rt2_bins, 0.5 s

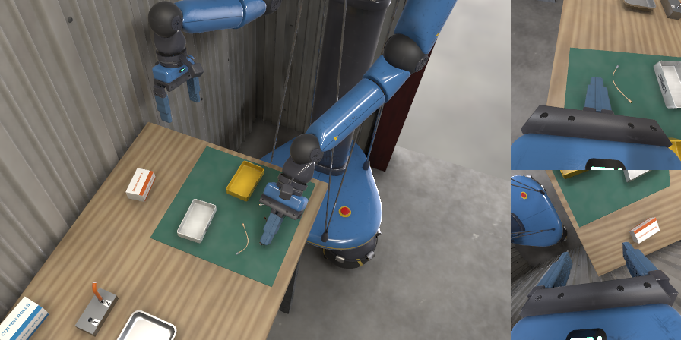R 405 -294 142, 21 14 -97, 96 -22 17, 94. L 598 18 20, 76 -11 -64, -14 -99 0, 0. Camera 1083 192 1020, -53 -22 -82, -39 92 0

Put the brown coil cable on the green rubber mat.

0 128 128 128 128 128 128 0 128 128 128 128 128 130 201
